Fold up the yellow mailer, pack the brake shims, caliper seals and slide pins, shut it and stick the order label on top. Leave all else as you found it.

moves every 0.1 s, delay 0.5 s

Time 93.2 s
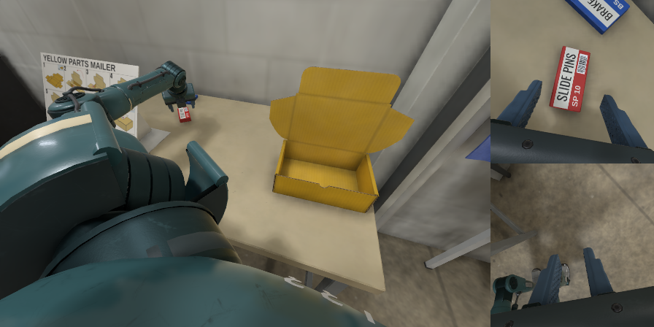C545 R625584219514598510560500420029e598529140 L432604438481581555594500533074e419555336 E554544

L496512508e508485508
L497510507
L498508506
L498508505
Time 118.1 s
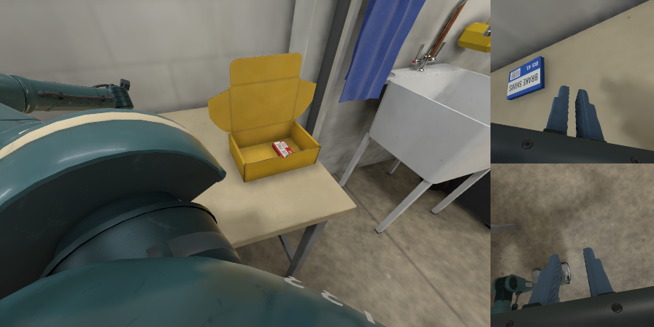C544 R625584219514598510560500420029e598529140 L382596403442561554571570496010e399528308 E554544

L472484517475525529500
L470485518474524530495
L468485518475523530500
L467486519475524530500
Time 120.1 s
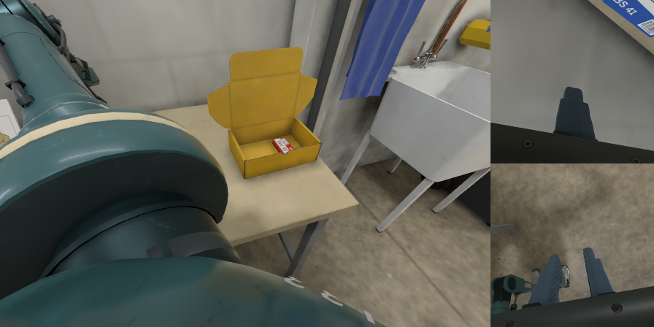C544 R625585219514598510560500420029e598528140 L347575425435544562431500428000e418517333 E554544

R500522500e500522500 L500521500e500521500
R500521500e500521500 L500520500e500520500
R500520500e500520500 L500520500e500520500
R500518500e500519500 L500518500e500519500
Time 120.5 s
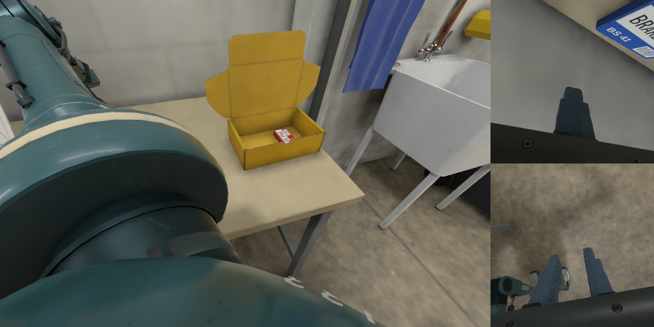C544 R625585219514598510560500420029e598529140 L347576425435544562431500427000e418518333 E554544

R500513500e500518500 L500513500e501516499
L500506500
R500501500
hold
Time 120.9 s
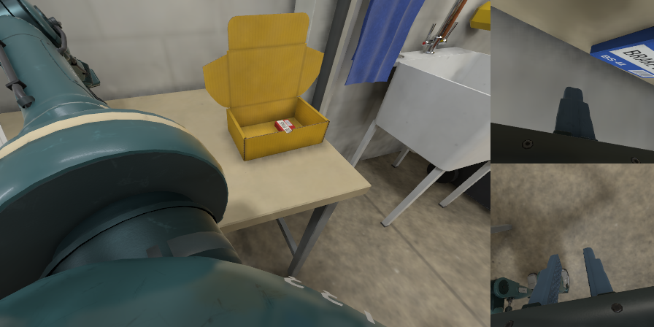C544 R625586219514598510560500420029e598529140 L347576425435544562431500428000e418518333 E554544

hold
R500501500
L499500500
L492503502501498501500
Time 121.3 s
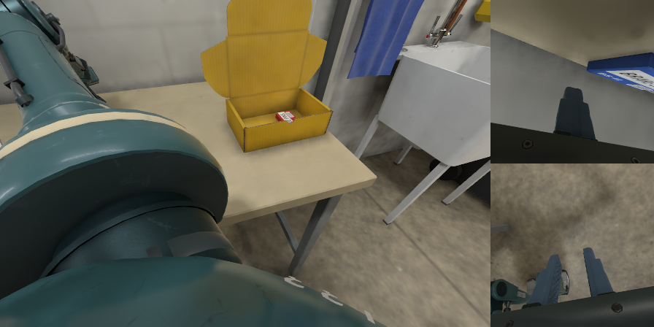C544 R625583219514598511560500420029e598530140 L347574425435544562431500428000e418518333 E554544

L483507504502496502500
L479510505502495503500
L479509505502496503500
L484510504502497502500
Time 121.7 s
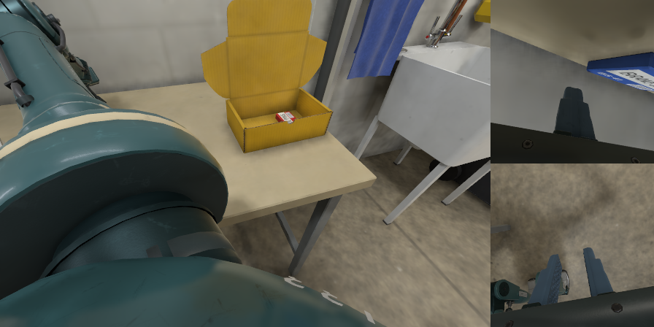C544 R625584219514598510560500420029e598529140 L347575425435544562431500427000e418518333 E554544

L491511504
L496511503500499501500
L498510502
hold
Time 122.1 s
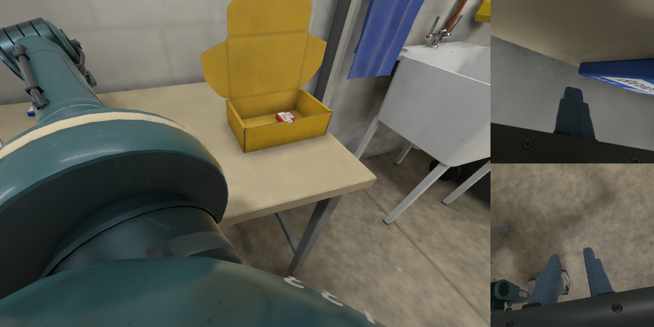C544 R625584219514598510560500420029e598529140 L340577426430540559435500424000e419526336 E554544

hold
L500502500
hold
hold
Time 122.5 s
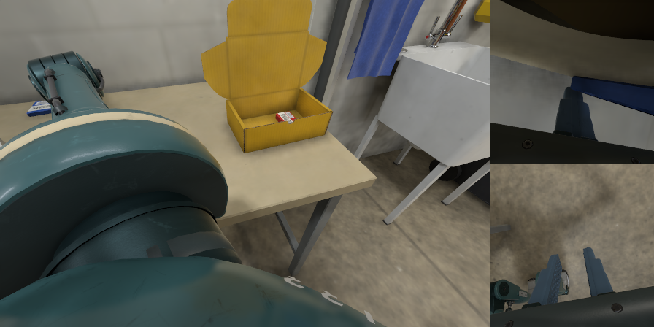C544 R625584219514598510560500420029e598529140 L336582427428538558437500423000e420537339 E554544

L501502496500499500500
L504502493
L507503493
L509503493e502480499
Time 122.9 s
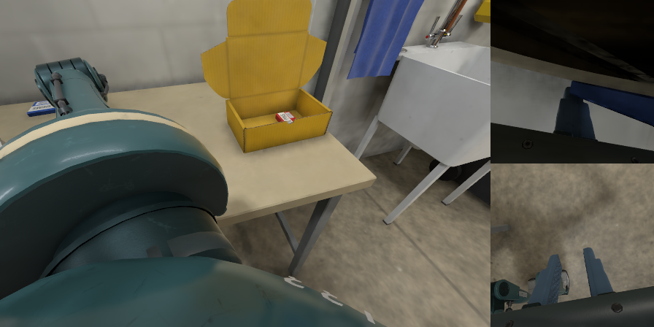C544 R625584219514598511560500420029e598530140 L336583428428538558437500423000e421540340 E554544

L510504492e503480498
L512503491500501499500
L514504489
L515503488
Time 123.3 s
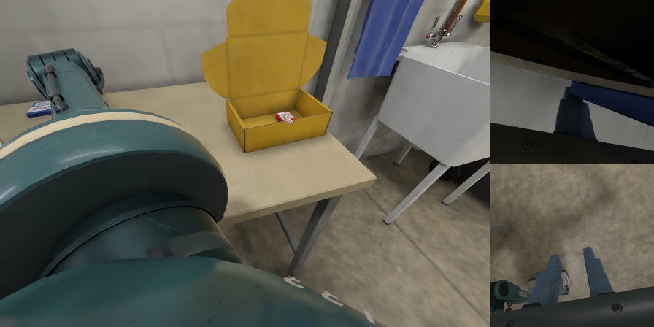C544 R625584219514598510560500420029e598530140 L337583426428538558437499422000e420536339 E554544

L517504488
L518504488
L520504487
L522504487
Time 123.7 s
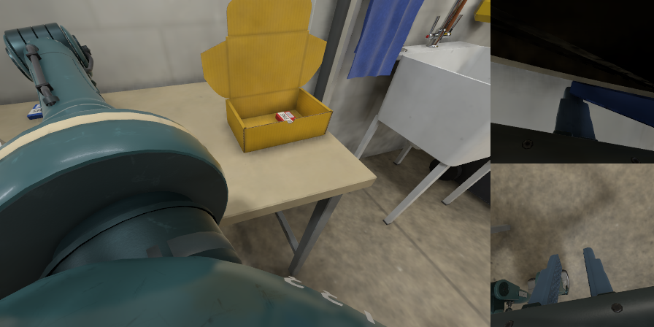C544 R625584219514598510560500420029e598529140 L341582422428537558437500422000e421527338 E554544

L525504487
L527504487
L528504486
L529504486
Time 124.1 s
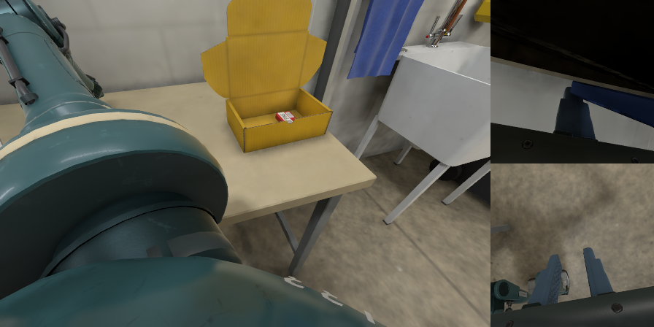C544 R625584219514598510560500420029e598529141 L348582417428537558437500422000e419519333 E554544

L531504486
L530504485
L530504485
L529504487
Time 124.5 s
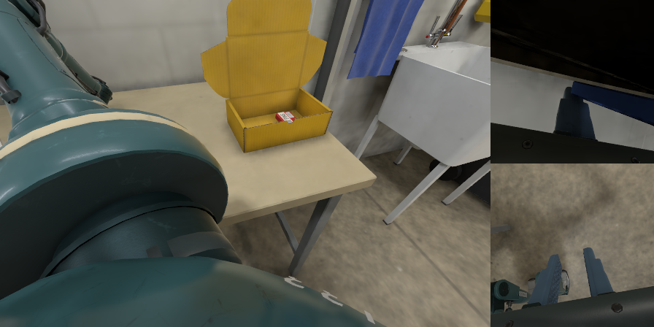C544 R625584219514598510560500420029e598529141 L358582411428537559437500422000e418511329 E554544

L518504492
L507504497499500499500
hold
hold
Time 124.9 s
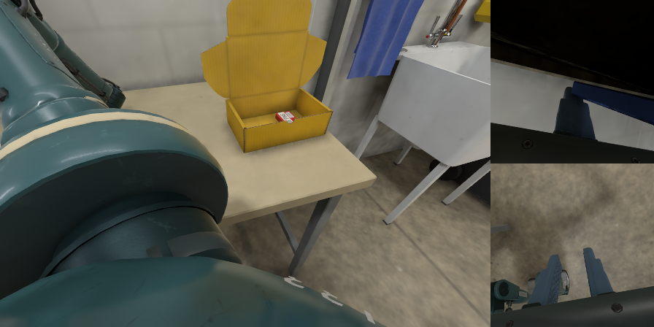C544 R625584219514598510560500420029e598529141 L370582405428537559437500422000e419505326 E554544

L502494501499501499513
L503484501500499497527
L503476499509488487500
L505477497517477476530e494491483
L506479496521473471500
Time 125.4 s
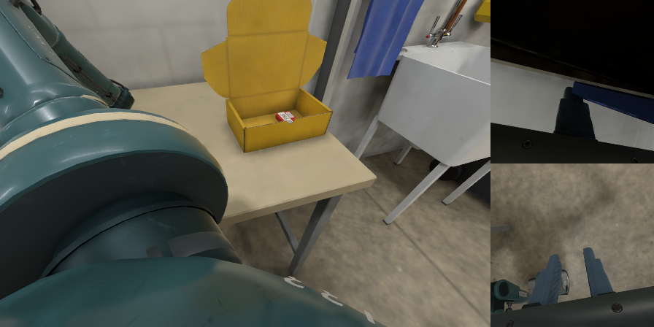C544 R625584219514598510560500420029e598529141 L376583402428537558437500422000e420502324 E554544

L508479495522471470526
L509479495522471469500
L510481495522471470514
L507485494522468473500
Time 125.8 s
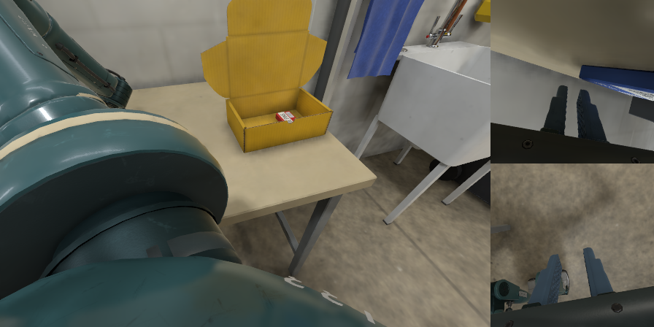C544 R625584219514598510560500420029e598529140 L377577402427540555443509418018e421498321 E554544

L505490494521465477503
L503494495521462480500
L502496495520460482504
L502497495519460483500
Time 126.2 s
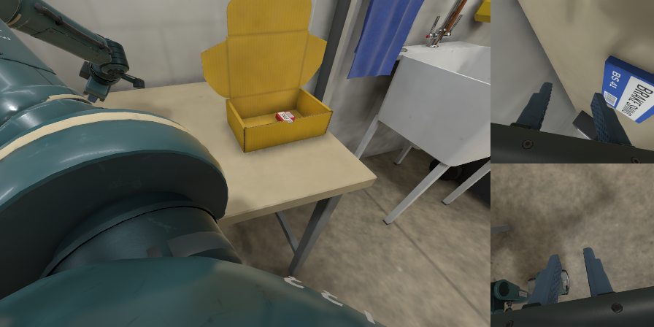C544 R625584219514598510560500420029e598529140 L380568400429557541494552415053e417496313 E554544

L502498494519460483503
L501499494519460484500
L501500495519459484509
L498504494519458488500
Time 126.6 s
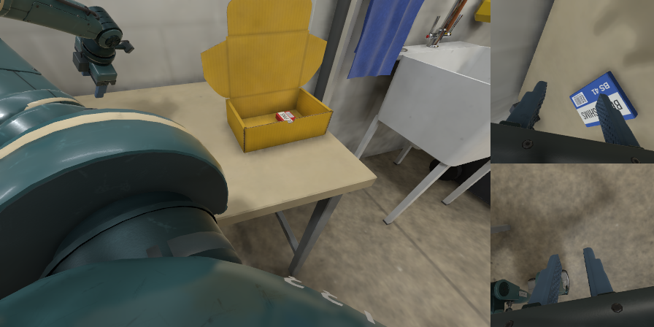C544 R625584219514598510560500420029e598529140 L383563397434571527553568450062e414499311 E554544

L493507492518456492511
L490511491517455495500
L489513490517455496512
L490514491517455496500
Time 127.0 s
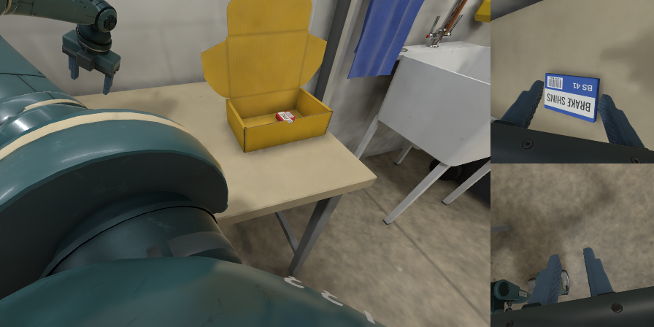C544 R625584219514598510560500420029e598529140 L384562395442581512582557511069e413502314 E554544

L489514491517455496512
L489514491517455496500
L491513492516458496500
L495508495510473498500
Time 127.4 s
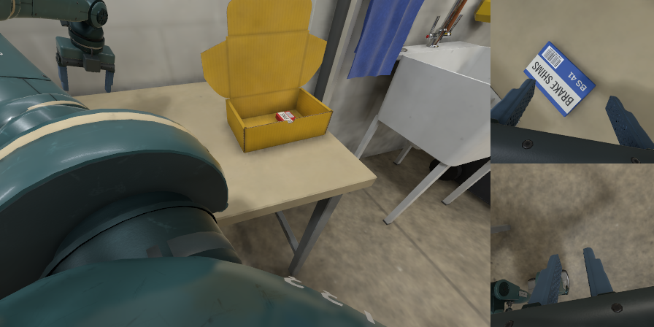C544 R625584219514598510560500420029e598529140 L381564391449586501559534573089e412505317 E554544

hold
hold
hold
L492512498500500500500
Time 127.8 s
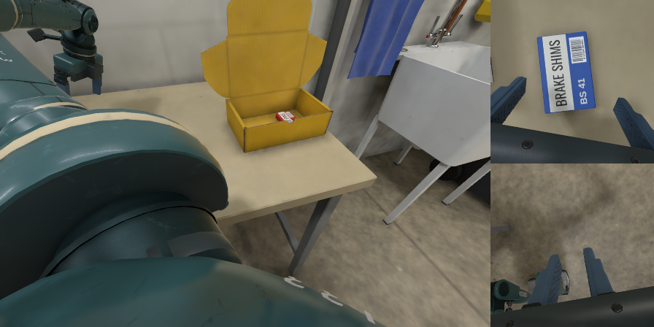C544 R625584219514598510560500420029e598529140 L377570387457590492500509600110e411508318 E554544

L486524495500499500500e497507502
L485526495
L488520496
L491517497
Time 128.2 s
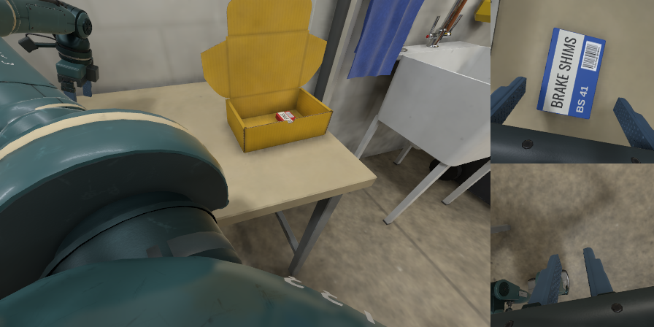C544 R625584219514598510560500420029e598529140 L375573386461591491476500597110e411509318 E554544

L492515498
L495508499
hold
hold
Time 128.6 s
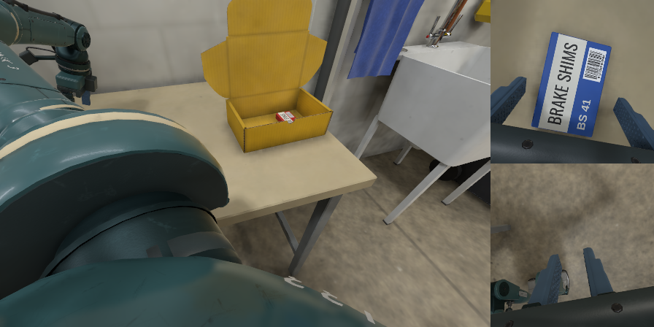C544 R625584219514598510560500420029e598529140 L371580384461591490476500597110e410512318 E554544

L500501500500500500469
hold
hold
hold
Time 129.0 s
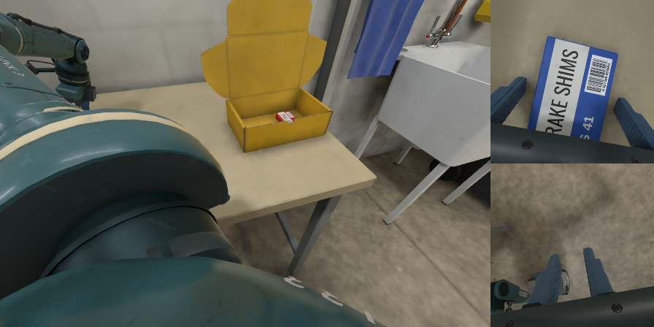C544 R625584219514598510560500420029e598529140 L367586383461591490476500597110e409515319 E554544

hold
hold
hold
L500501500501500500494
hold
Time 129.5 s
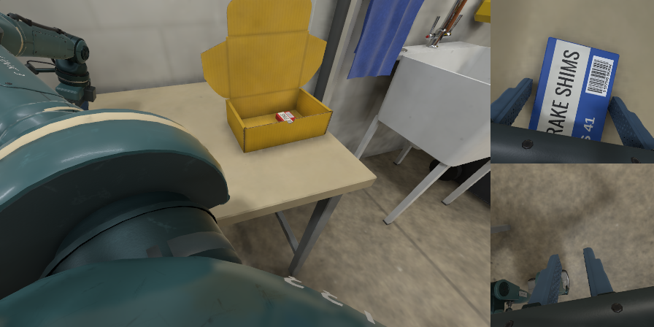C544 R625584219514598510560500420029e598529140 L367586383461591490476500597091e409515319 E554544

L500501500500500500500
hold
hold
hold
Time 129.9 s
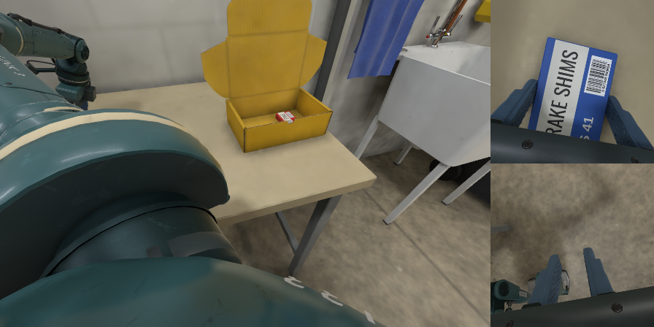C544 R625584219514598510560500420029e598529140 L367586383461591490476500597083e409515319 E554544

hold
R500498500 L500500500
R500493500e500493500 L500494500e500493500
R500486500e500485500 L500486500e500485500
R500479500e500480500 L499478500e500479500
R500475500e500478500 L499474500e500477499
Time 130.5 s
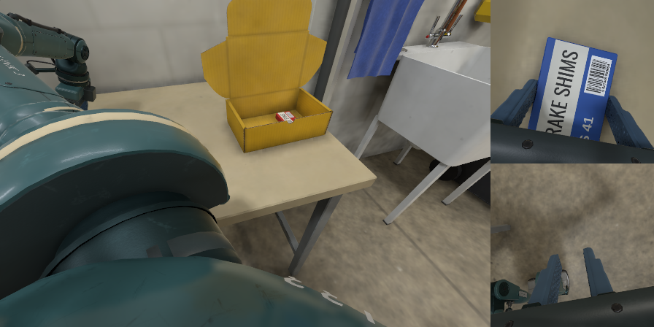C544 R625584219514598510560500420029e598529140 L367586383461591490476500597083e409515319 E554544

R500475500e500477500 L500474500e500477499
R500477500e500478500 L500476500e500478500
R500479500e500479500 L500479500e500479500
R500479500e500479500 L500479500e500479500
